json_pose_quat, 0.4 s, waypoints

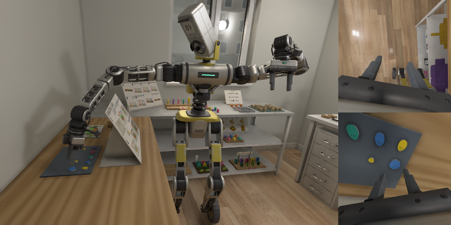R 403 -656 54, 17 -24 -96, 82 57 0, 41. L 346 269 384, 34 -6 -94, -17 -98 0, 60. Base. Camera 1126 -290 495, -95 7 -29, 7 100 4
{"right": {"position": [0.403, -0.656, 0.054], "rotation": [0.131, 0.460, 0.876, -0.067], "gripper": 0.041}, "left": {"position": [0.346, 0.269, 0.384], "rotation": [0.016, 0.981, -0.085, 0.173], "gripper": 0.060}, "base": [0.000, 0.000, 0.000]}

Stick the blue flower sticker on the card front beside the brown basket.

{"right": {"position": [0.406, -0.652, 0.022], "rotation": [0.132, 0.483, 0.862, -0.073]}}
